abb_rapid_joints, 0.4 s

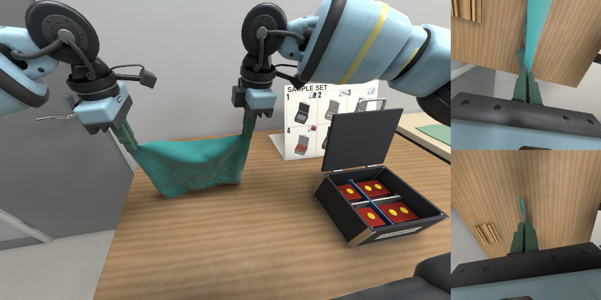R joints 138 31 -93 93 -71 94 -28, 516 -134 250, 3 5 -100, -100 0 -3, 2. L joints 129 32 -80 92 -78 103 -27, 517 142 251, 3 -5 -100, -100 1 -3, 2. Torso joints 409. Base. Head -11 41. Camera 195 -16 483, 74 -14 -65, -19 -98 0
T_ROB_R: MoveAbsJ [138.1,31.3,-93.1,92.6,-71.3,94.0,-28.3], vmax, fine, tool0;
T_ROB_R: g_MoveTo 1.8;
T_ROB_L: MoveAbsJ [128.8,31.6,-80.1,92.4,-78.4,102.5,-27.1], vmax, fine, tool0;
T_ROB_L: g_MoveTo 2.4;
Set_torso [408.5];
Set_base [0.0,0.0,0.0];
Set_head [-11.0,40.9];

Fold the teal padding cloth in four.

T_ROB_R: MoveAbsJ [134.8,34.5,-96.3,105.8,-74.6,89.5,-19.9], vmax, fine, tool0;
T_ROB_R: g_MoveTo 0.0;
T_ROB_L: MoveAbsJ [123.8,35.4,-82.5,105.9,-81.1,99.1,-18.5], vmax, fine, tool0;
T_ROB_L: g_MoveTo 0.0;
Set_torso [407.0];
Set_base [0.0,0.1,0.0];
Set_head [-10.8,41.0];
